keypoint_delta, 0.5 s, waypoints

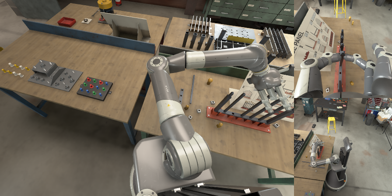R 639 554 373, 73 64 -25, -30 -3 -95, 5, tips 0 -17 157, 30 95 176, 0 12 160, -30 95 176. Base. Head -10 58. Camera 888, 0 85 53, 100 0 0

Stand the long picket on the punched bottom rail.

R500511499498500495501501505t500515491i500500500m500478487r500500500 B500500500
